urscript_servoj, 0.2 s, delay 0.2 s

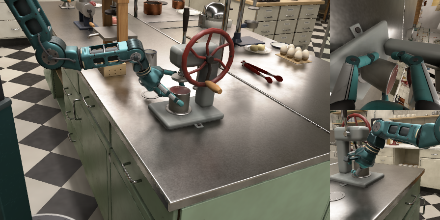R joints 60 15 83 18 -74 22, 381 -471 960, 39 -77 -50, -25 -61 75, 91, tips 0 -25 152, 22 13 152, -95 55 138. Torso joints 811. Camera -700 -757 1471, 84 26 -47, 32 -94 6
servoj([1.0482, 0.2654, 1.4529, 0.3132, -1.2989, 0.3780])
rq_move(99)
set_thumb([0.000, -0.025, 0.152])
set_index([0.022, 0.013, 0.152])
set_middle([-0.095, 0.055, 0.138])
set_torso([0.811])

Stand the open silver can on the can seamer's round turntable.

servoj([1.0156, 0.1479, 1.6595, 0.2935, -1.3741, 0.4367])
set_thumb([0.000, -0.024, 0.152])
set_index([0.023, 0.013, 0.152])
